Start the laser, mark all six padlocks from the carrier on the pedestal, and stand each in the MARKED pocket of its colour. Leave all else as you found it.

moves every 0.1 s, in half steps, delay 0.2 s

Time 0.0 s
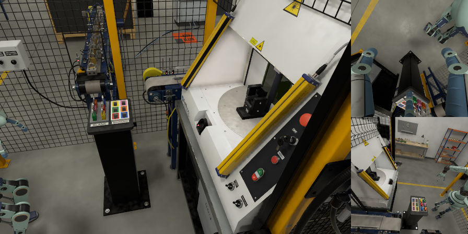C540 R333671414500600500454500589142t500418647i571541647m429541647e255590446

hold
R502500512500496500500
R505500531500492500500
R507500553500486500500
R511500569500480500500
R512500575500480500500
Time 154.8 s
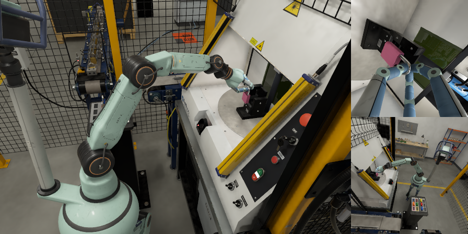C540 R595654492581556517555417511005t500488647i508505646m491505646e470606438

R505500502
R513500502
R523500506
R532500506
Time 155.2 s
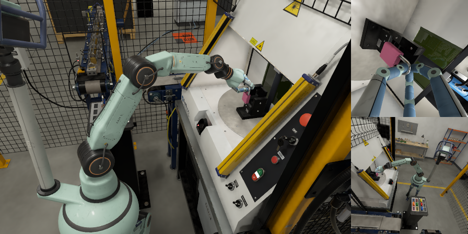C540 R596654492581556517555417511005t500488647i508505646m491505646e471607438

R540500508
R543500509
R543502509
R540502508
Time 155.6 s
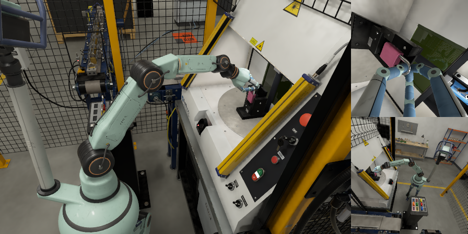C540 R605655494581556516555417511005t500488647i508505646m491505646e479613440

R532502506
R522502504
R515504503
R508506503
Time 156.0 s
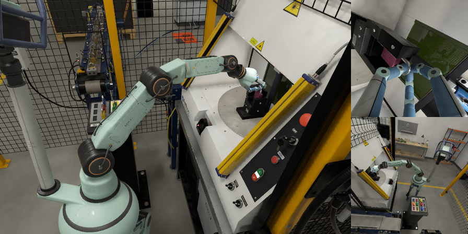C540 R612655495581556516555417511005t500488647i508505646m491505646e486620442

R503508501
R500508500
R495506498
R490502498
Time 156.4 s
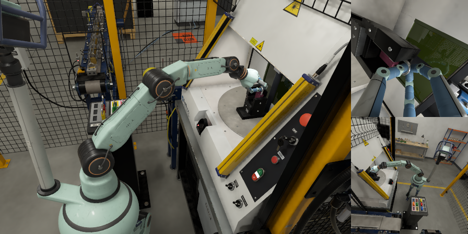C540 R613657495581556516555417512005t500488647i508505646m491505646e487622443

R487502498
R487508498
R492510497
R496510500
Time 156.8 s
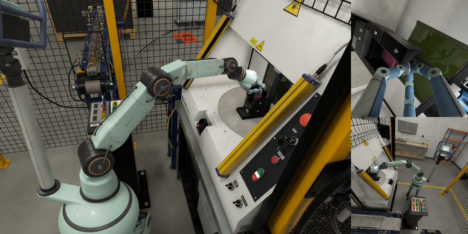C540 R611658495581556517555417511005t500488647i508505646m491505646e484619442

R497508499
hold
hold
R500500500
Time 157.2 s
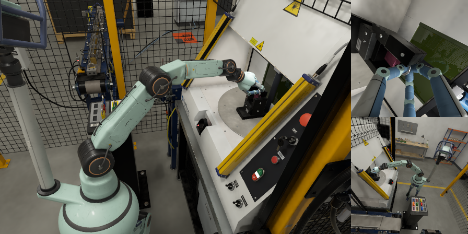C540 R610660495581556517555417511005t500488647i508505646m491505646e484619442

Rt500499499i502501500m498502500
Rt500495500i506503501m494504501
Rt500492500i508505501m492505501
Ri507504501
hold
Rm498501500
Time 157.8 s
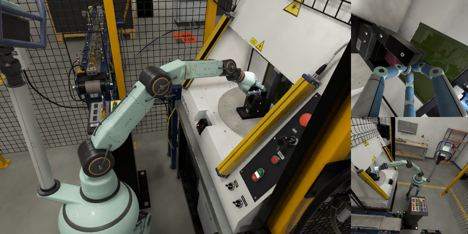C540 R610660495581556517555417511018t500482647i514508647m486508647e484619442

hold
R500500500
R497496499
R493490499
R485484497
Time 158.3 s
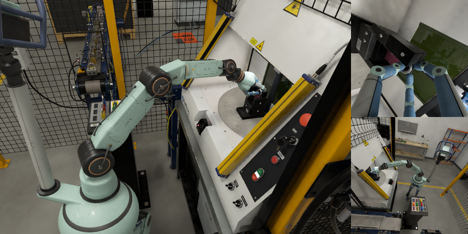C540 R610660495581556517555417511023t500480647i517510647m483510647e484618442

R475482495
R460478492
R451478489
R451482489
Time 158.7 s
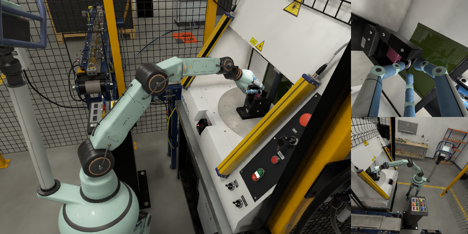C540 R604656494581556517555417511023t500480647i517510647m483510647e478613440

R457488491
R472492494
R485496497
hold
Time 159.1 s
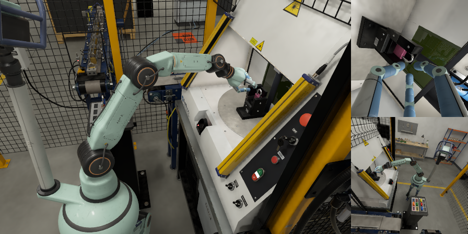C540 R595652492581556517554417511023t500480647i517510647m483510647e470606438

hold
hold
R473504496t500506500i495497500m505497500
R445508490499500503500
R422510485500500504500t500506500i495497500m505497500
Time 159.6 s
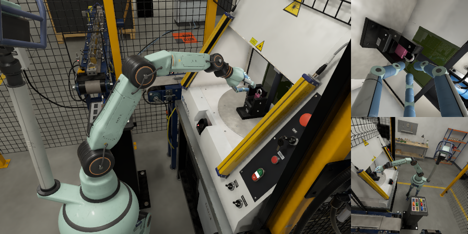C540 R594653491581556517555417511023t500480647i517510647m483510647e468604437

R408516481500500504500t500506500i495497500m505497500
R403518479498500505500t500506500i495497500m505497500
R404520481498500505500t500506500i495497500m505497500
R402526482498500505500t500506499i494497499m506497499
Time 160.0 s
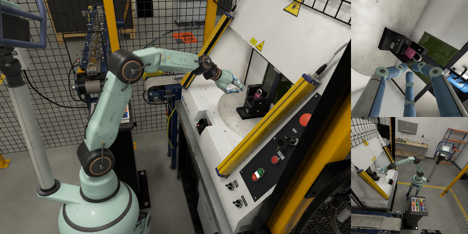C540 R576656488580557517556418512008t500489647i511506647m489506647e454595432

R404532481498502505500t500502499i498499499m502499499
R407538479499502507500t500510495i487492492m513493492
R412546479499500507500t500505498i494496497m506496497
R415554480498500505500t500504498
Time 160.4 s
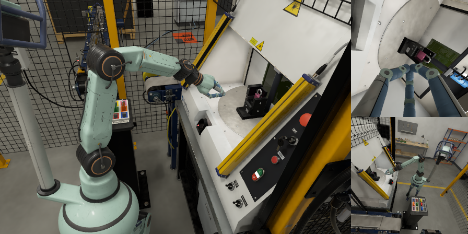C540 R555661484578560516559420512000t500493647i507505647m493505647e440590425

R420560481497500504500
R424566481497500504500t500504498
R432570482498502505500
R447578485
